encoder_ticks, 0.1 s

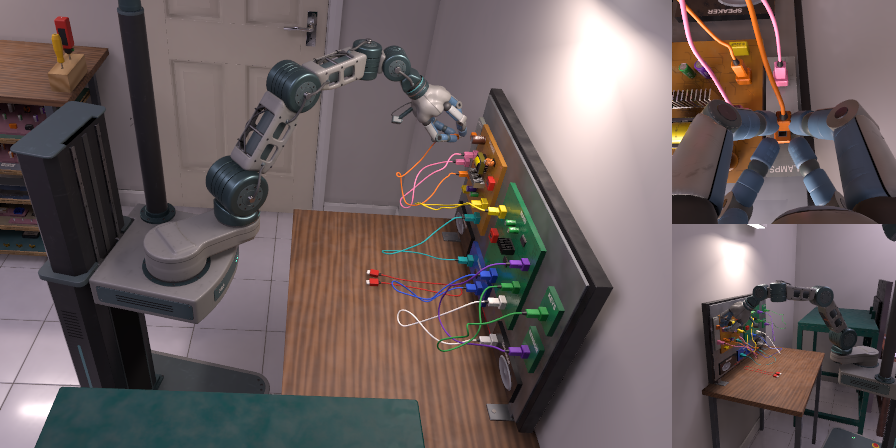R joints -48 -2 27 67 35 39 -39, 667 463 347, 72 16 -67, 34 76 55, 19, tips 0 -19 156, 19 0 156, 0 20 157, -20 0 157. Torso joints 579. Base. Camera 528 -918 1068, -9 78 -62, 98 18 9
1501,2027,2359,2807,2452,2493,1603,19,0,-19,156,19,0,156,0,20,157,-20,0,157,579,0,0,2048

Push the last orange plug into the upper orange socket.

1509,2028,2411,2717,2470,2529,1567,4,0,-4,148,-5,0,142,0,20,158,-20,0,157,580,0,0,2048
